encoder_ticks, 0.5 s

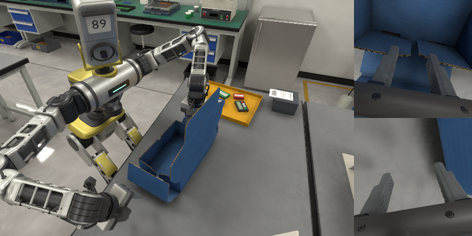R joints 92 71 -89 89 123 -84 20, 441 -307 64, -2 56 -83, 5 83 56, 60. L joints 124 27 -117 102 117 -75 156, 425 99 86, 1 0 -100, -100 -4 -1, 41. Torso joints 241. Base. Camera 752 -517 702, -43 64 -64, 83 56 1
3096,2852,1039,3066,3450,1097,2280,60,3453,2360,714,3205,3381,1193,3821,41,241,0,0,2048

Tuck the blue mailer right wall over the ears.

3077,2856,1019,3095,3440,1143,2281,60,3447,2360,709,3211,3376,1201,3825,42,243,0,0,2048
